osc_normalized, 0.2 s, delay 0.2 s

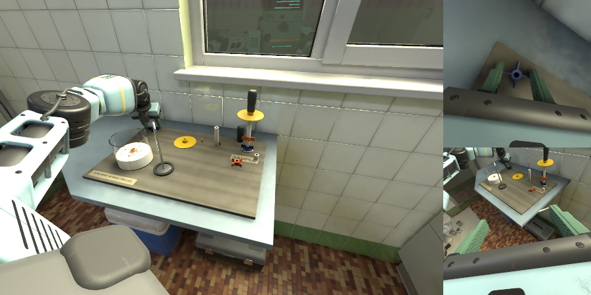R 434 -57 288, 22 89 -39, 98 -21 5, 110. L 570 775 33, 31 27 -91, 69 -73 2, 47. Base. Camera 214 58 432, 62 54 -58, 66 -75 0

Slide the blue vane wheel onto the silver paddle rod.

[0.000, 0.000, 0.000, 0.000, 0.000, 0.000, -1.00, -0.021, -0.076, 0.175, 0.000, 0.001, 0.032, 0.19, 0.000, 0.000, 0.000]
